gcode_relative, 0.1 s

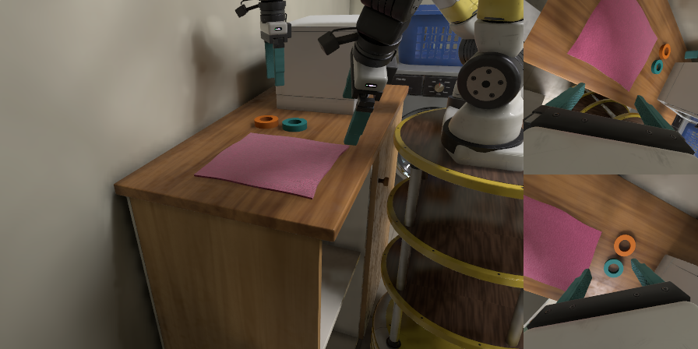R 600 150 1061, 0 0 -100, 60 -80 0, 87. L 331 401 1058, 30 -41 -86, 26 -84 48, 110. Camera 163 1135 1306, 40 -80 -45, -90 -42 -5

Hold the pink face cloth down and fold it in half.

T1 G91 G1 X2.9 Y8.5 Z-6.3 A0.2 B0.2 C4.1 S83.0
T2 G91 G1 X4.6 Y-2.5 Z-3.7 A-2.9 B-1.3 C1.8 S110.0
